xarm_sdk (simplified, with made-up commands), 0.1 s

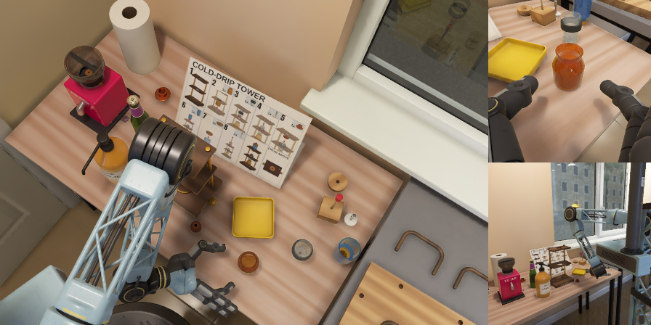R 498 31 81, 82 -40 -41, -43 -90 1, 89, tips 0 -58 176, 30 125 157, 0 55 178, -30 125 157. Base. Camera 364 -162 1505, 26 27 -93, 77 -64 3
arm.set_servo_cartesian([497.8, 31.5, 80.9, 179.3, -65.7, -25.0])
arm.set_gripper_position(499)
arm.move_thumb(0.0, -57.5, 176.0)
arm.move_index(30.3, 124.8, 156.9)
arm.move_middle(0.0, 55.1, 178.1)
arm.move_ring(-30.3, 124.8, 156.9)
base.move(0.0, 0.0, 0.0)

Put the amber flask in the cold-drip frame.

arm.set_servo_cartesian([514.5, 24.8, 73.0, 179.3, -65.7, -25.0])
arm.set_gripper_position(456)
arm.move_thumb(0.0, -53.4, 176.0)
arm.move_index(30.3, 123.4, 158.5)
arm.move_middle(0.0, 48.0, 178.1)
arm.move_ring(-30.3, 123.4, 158.5)
base.move(0.1, 0.0, 0.0)
